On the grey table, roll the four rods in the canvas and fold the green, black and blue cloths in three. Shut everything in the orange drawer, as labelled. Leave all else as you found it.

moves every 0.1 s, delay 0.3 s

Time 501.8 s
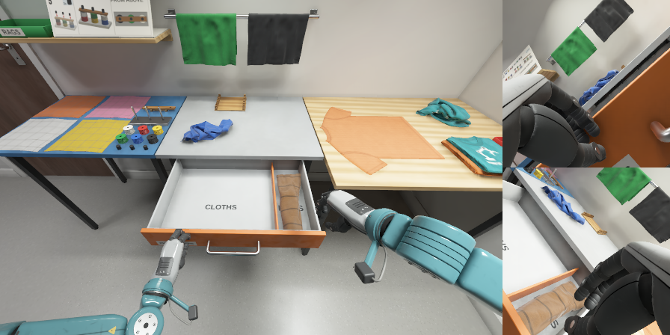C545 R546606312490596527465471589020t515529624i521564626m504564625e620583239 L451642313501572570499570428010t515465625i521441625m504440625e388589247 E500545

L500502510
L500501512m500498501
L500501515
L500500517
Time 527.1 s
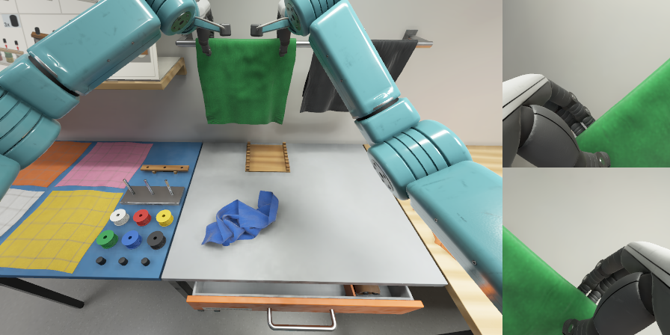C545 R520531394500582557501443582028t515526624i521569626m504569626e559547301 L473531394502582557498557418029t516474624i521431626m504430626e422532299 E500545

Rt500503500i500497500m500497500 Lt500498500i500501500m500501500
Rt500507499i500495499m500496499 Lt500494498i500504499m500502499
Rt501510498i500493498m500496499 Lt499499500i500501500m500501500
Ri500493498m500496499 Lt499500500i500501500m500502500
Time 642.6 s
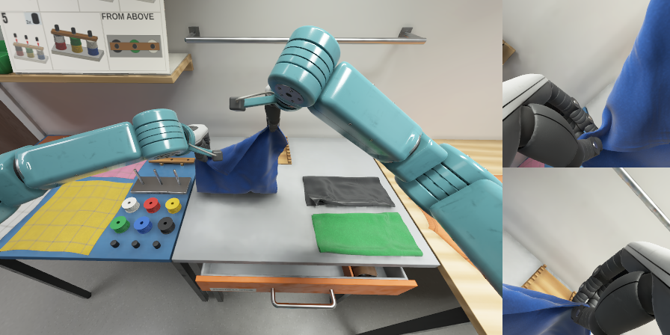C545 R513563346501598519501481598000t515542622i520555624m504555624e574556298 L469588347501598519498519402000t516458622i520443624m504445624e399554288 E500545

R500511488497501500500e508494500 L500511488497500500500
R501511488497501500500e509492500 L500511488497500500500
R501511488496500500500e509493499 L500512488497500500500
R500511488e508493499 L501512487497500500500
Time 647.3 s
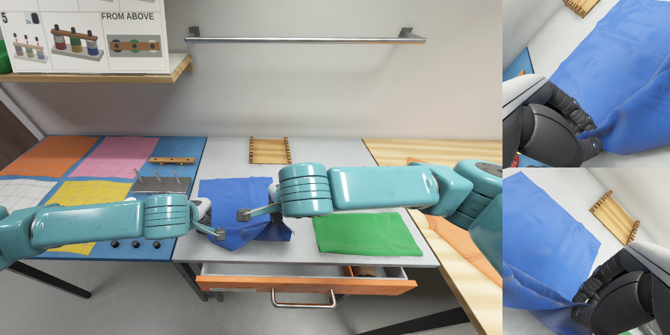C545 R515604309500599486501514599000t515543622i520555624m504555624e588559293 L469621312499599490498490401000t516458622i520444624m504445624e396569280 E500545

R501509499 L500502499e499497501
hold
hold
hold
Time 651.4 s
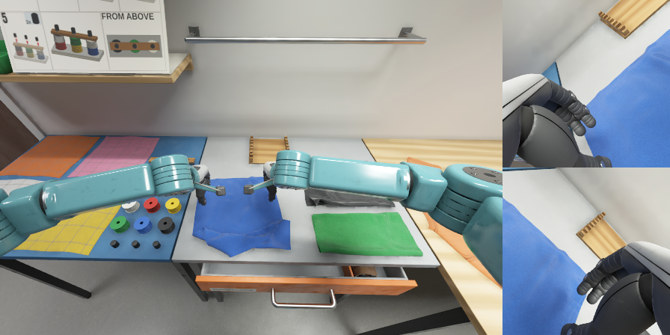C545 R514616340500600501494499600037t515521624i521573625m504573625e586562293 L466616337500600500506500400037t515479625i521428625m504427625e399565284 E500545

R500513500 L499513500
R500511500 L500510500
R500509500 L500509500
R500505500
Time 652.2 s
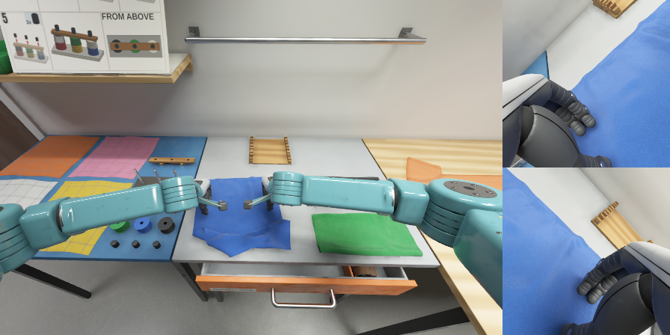C545 R514628340500600502493498600037t515521624i521573625m504573625e584567291 L465628337500600502507502400037t515479625i521428625m504427625e400571281 E500545

R500502500 L500502500
R500503500
R500504500 L500503500
Rt500502500i500499500 Lt501497499
R500504501t501508499i500495499m500498499 L500503501t501492499i499504500m500502500
R500503502t501514498i500491499m500496499 L500503502t501487498i499507499m500503500
R501503503t502515497i500491498m500495499 L499503503t502484497i499509498m500505499
R500503503t501512498i500493499m500495500 L499502503t501486497i500508498m500505499
R500502503t501508499i500495499m500495500 L499502503t501491498i500506499m500505499
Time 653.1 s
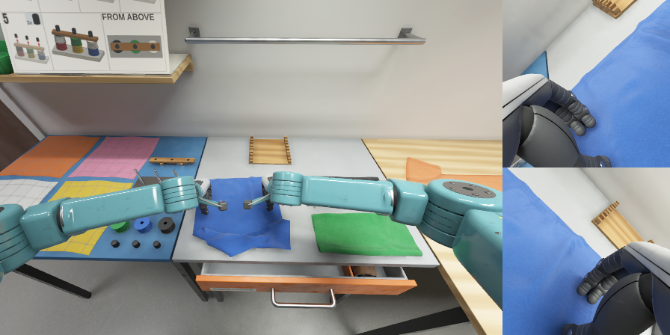C545 R514628341500600502493498600035t515522624i521571625m504572625e584568291 L465628337500600502507502400035t515477624i521428625m504427625e400571282 E500545

R500502502t500505499i500496499 L500502502t500495499i500505500
R500502502t500505499i500496499m500496500 L500502502t500496499i500504499m500503500
R500503502t500504499i500496500m500496500 L500503502t500496499i500504499m500503500
L500503502t500496499i500504499m500503500
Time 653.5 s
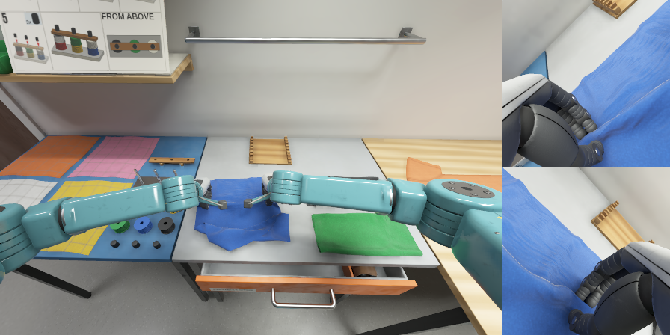C545 R514629342500600502493498600011t516537621i521562623m504566624e584568291 L465629338500600502507502400010t516461621i521438623m504434624e400571282 E500545

R499503501t500503499i500497500m500498500 L500503502t500497499
R499503502t500503499i500497499m500498500 Lt500497500i500503500m500502501
R500503502t500504499m500498500 L500503502t500496499
R500503502i500497499 L499503503i500503500m500501500
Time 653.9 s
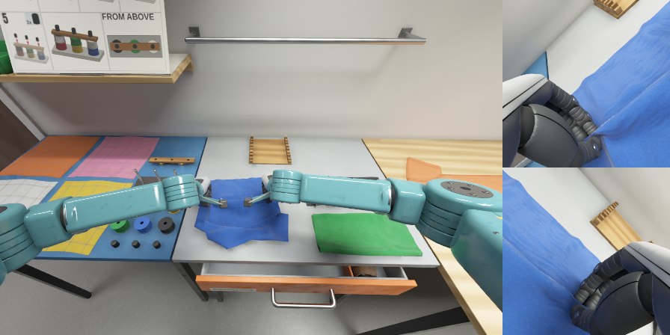C545 R514629343500600502493498600002t516542620i521557623m504561623e584568291 L465629340500600502507502400003t516458620i521442623m504438623e401571282 E500545

R500503502 L499504502t500494498i500504499m500502500
R500503503t500504499m500499500 L499504502
R500504503i499497500 L499504502i500504499
R500504503t500505499 L500504503t500493498
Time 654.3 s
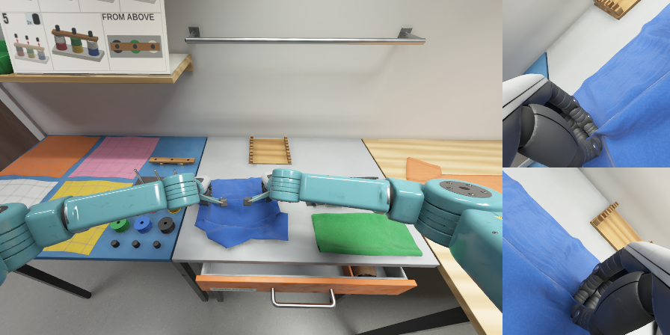C545 R514629344500600502493498600000t516542621i521556623m504558623e583568292 L465629341500600502507502400001t516458621i521443623m504440623e401571282 E500545

R500503503i499496500m500499501 L500503503m500501500
Rt501506498i500496499 Li500505499
R501504502t501507498m500498500 L499504502
Ri500495499 Lt500493498
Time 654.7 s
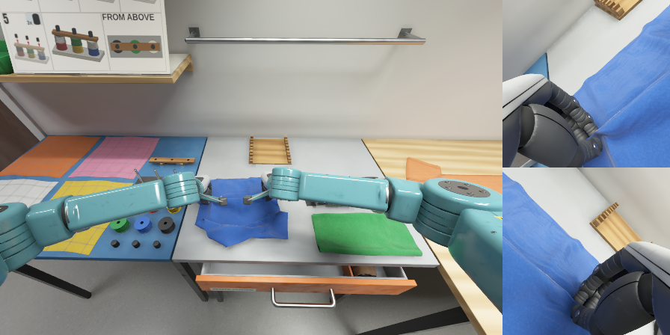C545 R513629345500600502493498600000t516542621i521555623m504557623e583568292 L465629342500600502507502400001t516458621i521443623m504442623e401571283 E500545

Lt500492497m500502499
R501503501t501508498m500499500 Li499505498
Ri500495498m500498500 Lm500502500
Rt501509497i500494498 L499503500i500506498
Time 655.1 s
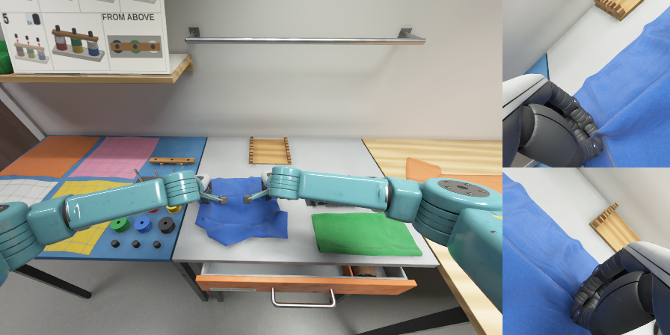C545 R513629345500600502493498600000t516542622i521555624m504555623e582568292 L465629342500600502507502400001t516458622i521444624m504442624e401571283 E500545

hold
Rt500509497m500498500
Ri499493498 Lt500491497
R500503500 L500502500
R500501500t501510496i499492497 L500500500
R501498500i500492497m501499499 L500498500i499507498m500502499
R501496501t501511496 L500496500
R500494501 L500494500t500491497
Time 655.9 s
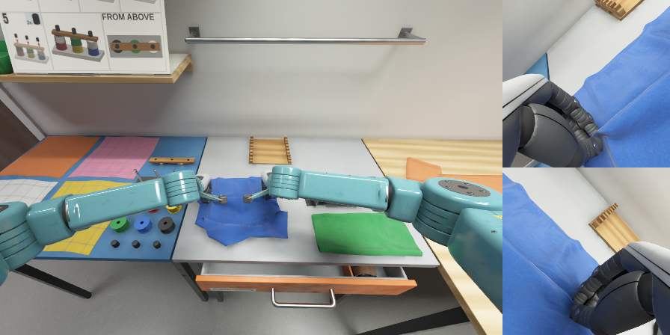C545 R513629345500600502493498600000t516542623i521555625m504553624e582567292 L465629342500600502507502400000t517458622i521443624m504443624e401571283 E500545

R500493500 L500493500
R500492499 L500492500
R500491499 L500491500t500490496i500508497m500502499
R500490500 L500490500
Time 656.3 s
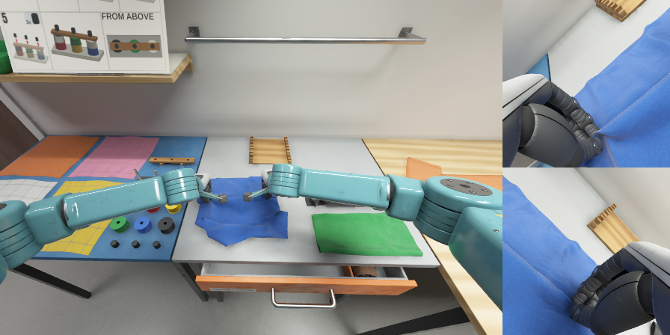C545 R514627345500600502493498600000t516543623i521555625m505553623e583567292 L465627342500600502507502400000t516458622i521443624m504443624e401570283 E500545

R500489500 L500489500
R500489499 L500489499
R500489499 L500489499
R499491500 L500491499
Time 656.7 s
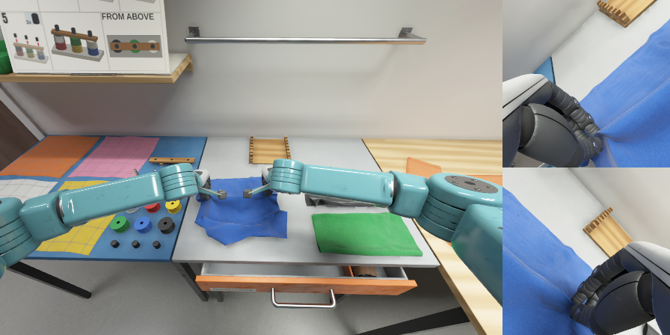C545 R514623345500600502493498600000t516543623i521555625m505553623e583565292 L465623342500600502507502400000t516458622i521443625m504443624e401569283 E500545

hold
L500499500
hold
hold
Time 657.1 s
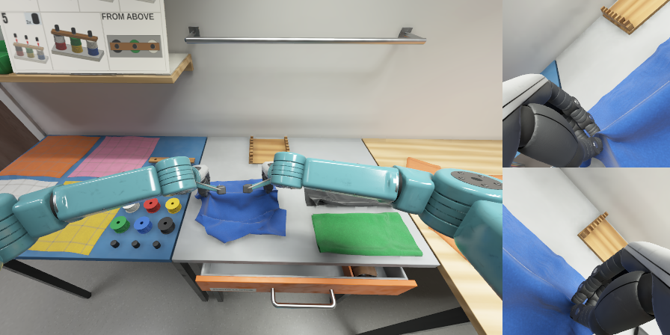C545 R514618345500600502493498600000t516543623i521555625m505553623e584563293 L465618341500600502507502400000t516458622i521443625m504443624e400567284 E500545

R501494499 L501494500500501500500
R501488498 L501488500
R501485498500501500500 L501485500
R501485498e502490503 L501486500500501500500
R502485498500501500500 L501486500e499491503
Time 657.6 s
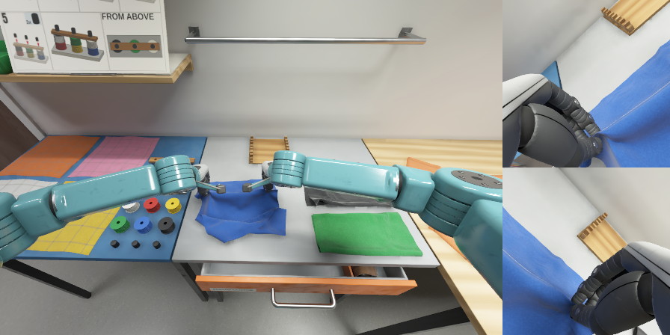C545 R514617345500600502493498600000t516543623i521555625m505553623e584563293 L465617341500600502507502400000t516458622i521443625m504443624e400567284 E500545

R502486498 L501485499500501500500e499490503
R501485498500501500500 L502485499
R501485498 L501486500500501500500
R501485498 L501485500
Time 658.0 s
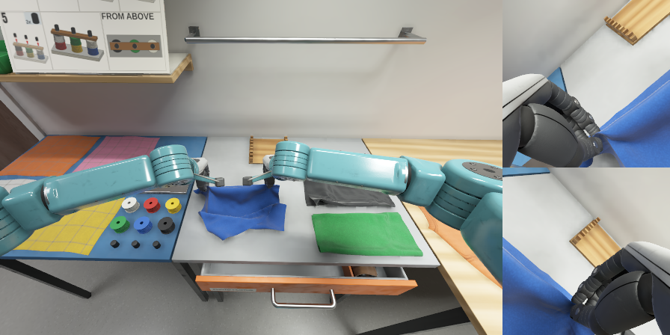C545 R514611344500600502494498600000t516543623i521555625m505553623e585559294 L465611341500600502506502400000t516458622i521443625m504443624e399564285 E500545

R501485498500501500500 L501485499500501500500
R501484498 L502484499
R502483498500501499500 L502483500500501500500
R502482498 L502482500
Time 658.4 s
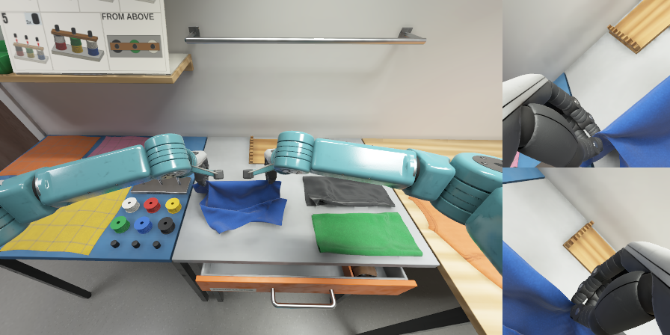C545 R515604343500600502495498600000t516543623i521555625m505553623e586556294 L466604341500600502504502400000t516458622i521443625m504443624e399561286 E500545

R502481498501501500500 L502481500501501500500
R502481498 L502481500
R502481498501501500500 L502481500501501500500
R502481499e501488502 L502481500501501500500e500488504
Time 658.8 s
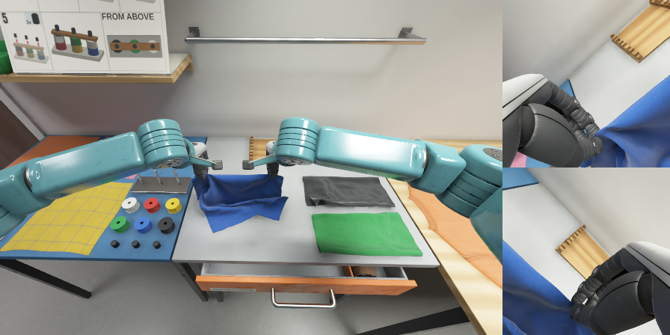C545 R515597342500600502497498600000t516543623i521555625m505553623e587553295 L466597341500600502503502400000t516458622i521443625m504443624e399558287 E500545

R501481498501501500500e501487502 L502481500501501500500
R502481498501501500500 L502481500501501500500
R502481499501501500500 L502481500501501500500
R501482500 L501482500
